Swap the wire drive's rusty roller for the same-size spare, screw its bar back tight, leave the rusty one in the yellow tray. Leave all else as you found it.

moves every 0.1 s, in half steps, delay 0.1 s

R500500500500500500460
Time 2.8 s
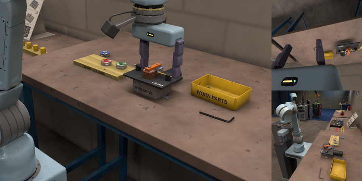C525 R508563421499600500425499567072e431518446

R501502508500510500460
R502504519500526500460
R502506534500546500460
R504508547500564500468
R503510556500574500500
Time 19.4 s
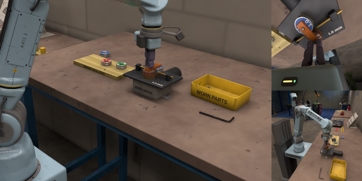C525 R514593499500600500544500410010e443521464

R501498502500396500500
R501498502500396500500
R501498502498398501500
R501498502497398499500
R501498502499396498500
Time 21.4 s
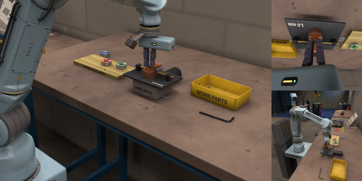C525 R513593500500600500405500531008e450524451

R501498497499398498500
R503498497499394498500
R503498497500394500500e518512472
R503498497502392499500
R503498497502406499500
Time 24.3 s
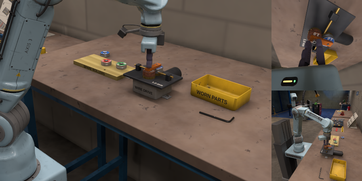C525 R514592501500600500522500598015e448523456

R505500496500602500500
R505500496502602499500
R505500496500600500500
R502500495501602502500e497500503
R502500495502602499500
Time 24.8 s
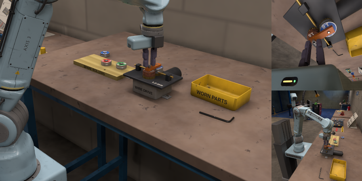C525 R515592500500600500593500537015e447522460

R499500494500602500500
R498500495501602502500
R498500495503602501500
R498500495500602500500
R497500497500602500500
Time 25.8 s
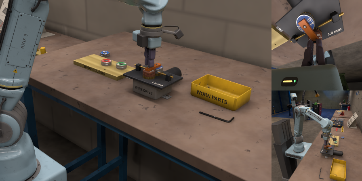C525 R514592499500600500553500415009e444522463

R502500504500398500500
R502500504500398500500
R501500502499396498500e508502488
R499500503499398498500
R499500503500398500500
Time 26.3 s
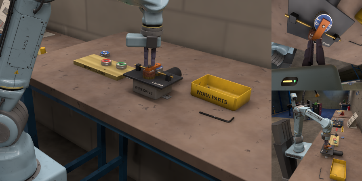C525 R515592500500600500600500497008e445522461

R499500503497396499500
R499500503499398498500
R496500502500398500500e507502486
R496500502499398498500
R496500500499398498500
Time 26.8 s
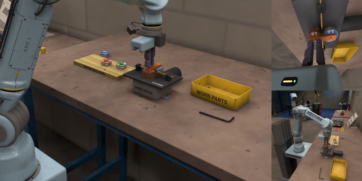C525 R514592501500600500550500587008e447522458

R496500500497398499500
R497500499498398501500e509502485
R497500497500396500500
R497500497499398498500
R497500497499398498500e508504483
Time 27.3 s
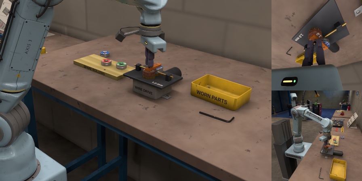C525 R513592501500600500465499594008e448523455

R498500496499396498500
R498500496500398500500
R498500496498400501500
R500500496499400498500e512506479
R500500496499396498500
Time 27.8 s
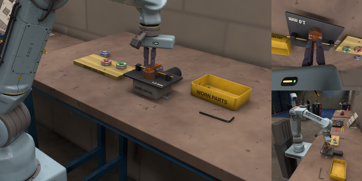C525 R513592500500600500401500515008e450524450

R500500496500396500500
R502500495500394500500e519510474
R502500495500394500500
R503500497500404500500
R501500497500442500500
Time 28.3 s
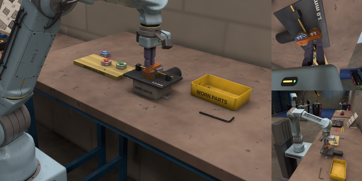C525 R513592499500600500435500424008e455526444

hold
hold
R499500498500508500510
R497500499500546500506e490496507
R496500502500588500500
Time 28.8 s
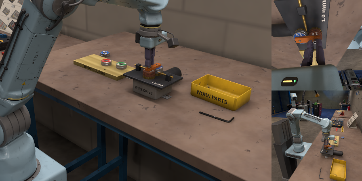C525 R513592499500600500446500416010e456527442

R495500504500606500500
R494500505500606500500
R495500504500604500500e483490521
R499500507500604500500
R502500505500604500500
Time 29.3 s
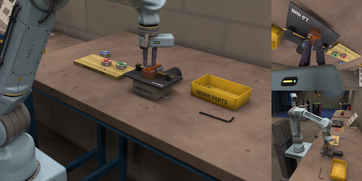C525 R512592500500600500400500503015e451524448

R502500505500602500500
R502500505502602499500
R504500505502602499500
R504500505500602500500e500500511
R506500504501602502500
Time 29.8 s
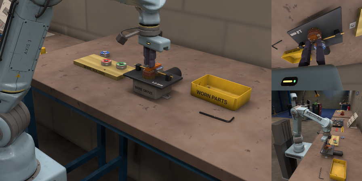C525 R513592501500600500438500579015e448523454

R507500501501602502500
R504500500500602500500
R506500499500602500500
R505500498500602500500
R505500498501604502500
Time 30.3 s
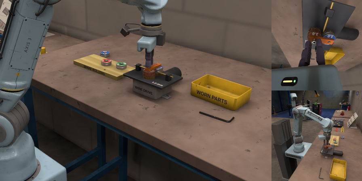C525 R515592501500600500539500592015e447523458

R505500496503604501500e498500505
R504500494500602500500
R502500495500602500500
R501500497500602500500
R501500493500602500500
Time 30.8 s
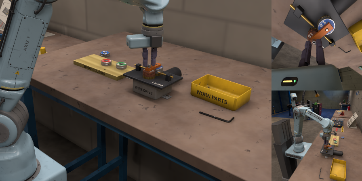C525 R515592500500600500596500528015e446522461

R499500494502604499500
R498500495503604501500e494496501
R497500493501600502500
R496500495500600500500
R494500501502598499500
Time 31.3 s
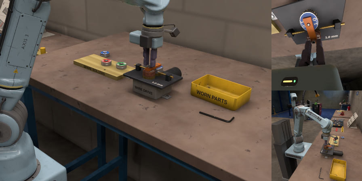C525 R515592498499600500570500429015e445522462

R496500502502552499485
R501500502500470500500
R502500504498416501500
R502498504499400498500
R502498504499396498500e508502488
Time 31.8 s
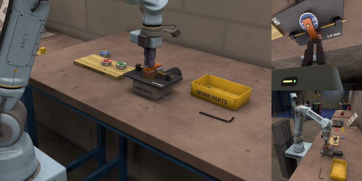C525 R515592499500600500568500427009e444521463

R501498502498398501500
R501498502498398501500
R499498503499398498500
R499498503500400500500
R499498503497396499500
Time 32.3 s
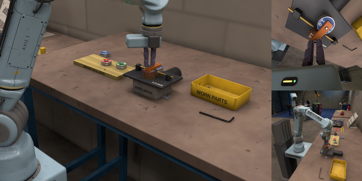C525 R515592500500600500597500526008e445522461

R498498501497398499500e507502486
R496498502499398498500
R496496502500398500500
R496496500497398499500
R496496500499398498500
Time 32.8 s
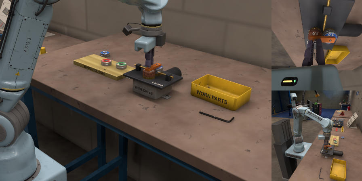C525 R514592501500600500533500594008e447522458

R497496499500396500500e506502484
R497496497499396498500
R497496497499398498500
R497496497499398498500e508504483
R498496496499398498500
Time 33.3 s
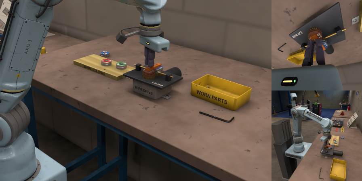C525 R513592500500600500440500580008e448523455

R498496496499396498500
R498496496499396498500
R500494496499398498500
R500494496499396498500e513506476
R500498496500396500500
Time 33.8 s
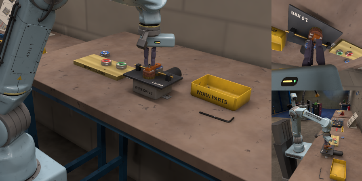C525 R513591499500600500400500495008e450524450

R502502495498394501500
R501500497500394500500
R501498497500404500500e521514473
R501500497500442500500
hold
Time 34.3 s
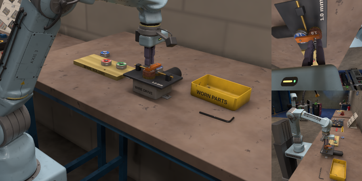C525 R513591498500600500445500417008e455527443

R499500503500498500500
hold
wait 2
R502502499
hold
hold
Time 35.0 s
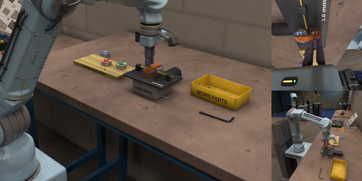C525 R513591499500600500447500415008e456527442

hold
R500502500
R500504500500500500516
R500504500
hold
hold
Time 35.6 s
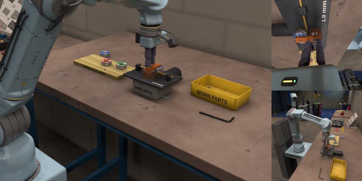C525 R513592499500600500447500415021e456527442

R499500498
R498500495
R495500494500506500500
R492500497500546500500
R492500501500588500500
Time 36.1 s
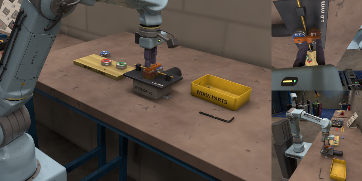C525 R513592498500600500446500416025e455527442

R493498508500602500500
R495500509500602500500
R498500510500604500500e488494521
R500500509502604499500e493496519
R501500508503606501500e493496519
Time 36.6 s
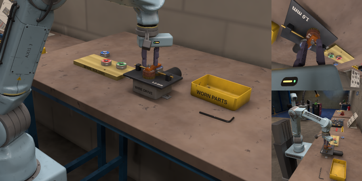C525 R511592499500600500400500492025e449524449

R502500510501604502500e497496521
R508500512500586500500e504500518
R515502518500546500500
R518508520
R515518518
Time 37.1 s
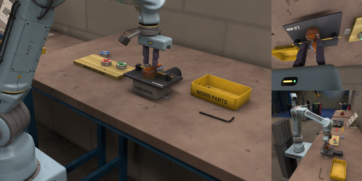C525 R513592503500600500425500566025e450524453

R509518509
R505510502
R505504498500500500475
hold
hold
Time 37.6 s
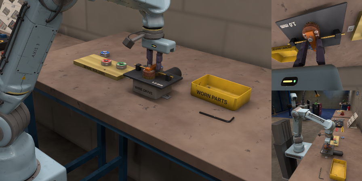C525 R516595505500600500425500566025e454525454

hold
hold
hold
hold
hold
R500494500
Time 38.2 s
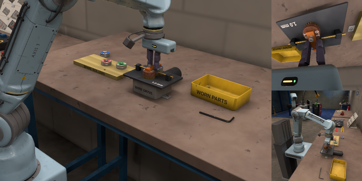C525 R516595505500600500425500566015e455525454

R500490500
R500490500
R500492500
R500492500
R500490500
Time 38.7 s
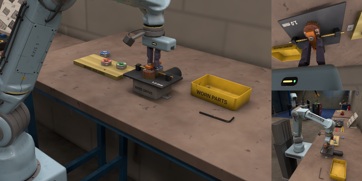C525 R516593505500600500425500566015e454525454

R500488500
R498484496
R487480486
R473478469
R451484445
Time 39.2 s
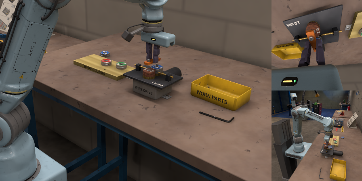C525 R514589502500600500425500566015e451524454

R439500429
R439532429
R449566440
R467590462
R485596481
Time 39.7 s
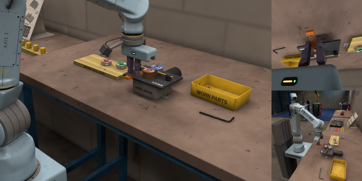C525 R499598486500600501425499566015e430518454

R495582494
R497560499e535508484
R500540500e527508488
R500528500e521506493
R500514500
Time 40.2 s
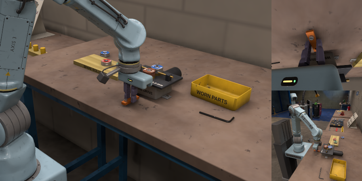C525 R498615484500600501425499566015e438519451

hold
hold
R500500500
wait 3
R500500500500500500510
hold
hold
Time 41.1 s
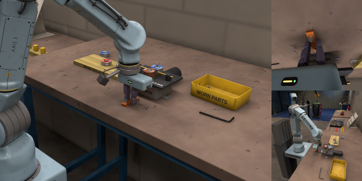C525 R498616484500600500425500566020e439520451

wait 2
R498498501
R496492502
R498482501
R500470500
R500456500
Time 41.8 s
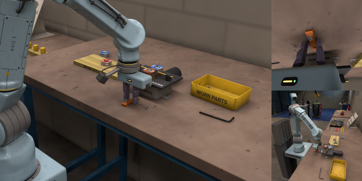C525 R497614484500600500425500566025e437519451

R502438504
R504416509
R511406519
R525414539
R536434556500500500524
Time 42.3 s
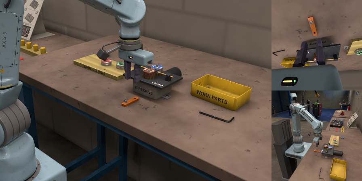C525 R498596486500600500425500566025e428517455

R542470564
R538496560
R529508544e562518496
R518510529
R511510515
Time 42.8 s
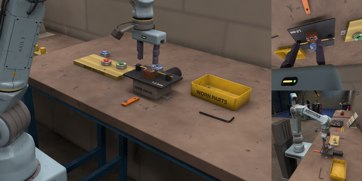C525 R508587501500600500425500566049e443521454

R504510509
hold
hold
hold
R499512498
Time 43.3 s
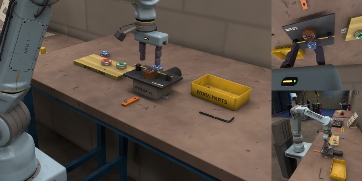C525 R510589503500600500425500566049e447522454

R499524498
R500532500
R501534502
R500530500
R499522498
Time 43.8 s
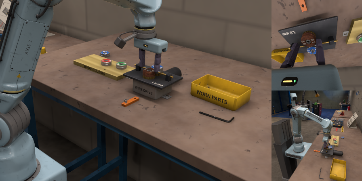C525 R509595503500600500425500566049e448523454

R501512497
R505504498
hold
hold
R500500500500500500460
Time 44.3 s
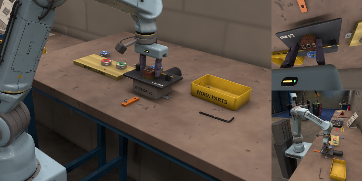C525 R510599503500600500425500566049e450523453

R500500500500500500460
R500500500500500500460
R500500500500500500490
R500500500500500500490
R500500500500500500490
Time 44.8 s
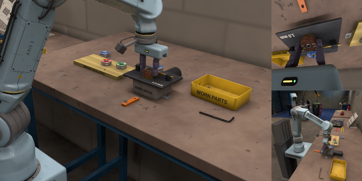C525 R510599503500600500425500566039e450523453

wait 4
R500490500
R500478500
R500468500
R502462499
R516452497
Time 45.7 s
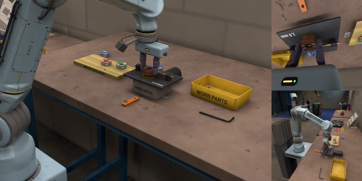C525 R510597503499600501425498566039e449523453

R540456495
R569478493
R593506493
R606510491
R610506490e593558506
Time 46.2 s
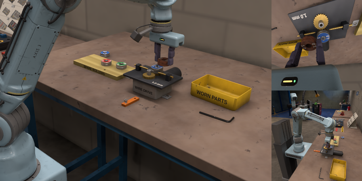C525 R521589502500600500425500566039e459528454

R611506489
R611512489
R593524493
R576536494
R548538496
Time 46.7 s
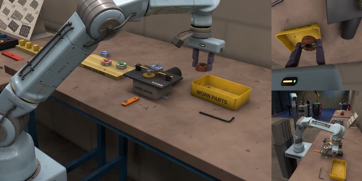C525 R553593499500600500425500566039e482545458

R523534498
R508524499
R504516500
R500506500
R498502501
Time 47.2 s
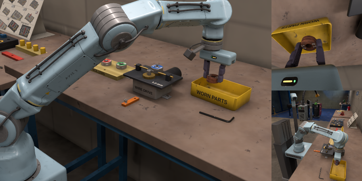C525 R561601498500600500425500566039e488551460

hold
hold
R500508500
R500522500
R500540500
